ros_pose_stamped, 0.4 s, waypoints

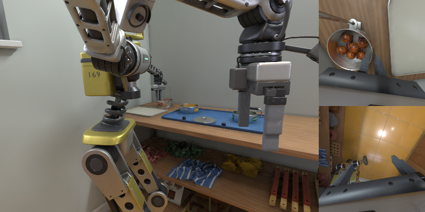R 376 -413 212, 0 0 -100, 0 -100 0, 110. L 72 771 76, 1 1 -100, -82 -57 -1, 16. Base. Camera 239 -756 332, -10 97 -20, 99 10 -4
right_pose: {position: {x: 0.3760, y: -0.4130, z: 0.2120}, orientation: {x: 1.000, y: 0.000, z: 0.000, w: 0.000}}
right_gripper: {position: 0.1100}
left_pose: {position: {x: 0.0716, y: 0.7711, z: 0.0760}, orientation: {x: -0.885, y: 0.465, z: -0.003, w: 0.005}}
left_gripper: {position: 0.0159}
base: {forward: 0.0000, left: 0.0000, turn_left: 0.000}

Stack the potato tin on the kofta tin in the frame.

right_pose: {position: {x: 0.3756, y: -0.4135, z: 0.2124}, orientation: {x: 1.000, y: 0.000, z: 0.000, w: 0.000}}
left_pose: {position: {x: 0.0925, y: 0.6986, z: 0.0911}, orientation: {x: -0.822, y: 0.570, z: -0.003, w: 0.003}}
left_gripper: {position: 0.0150}
base: {forward: 0.0003, left: 0.0000, turn_left: 0.000}
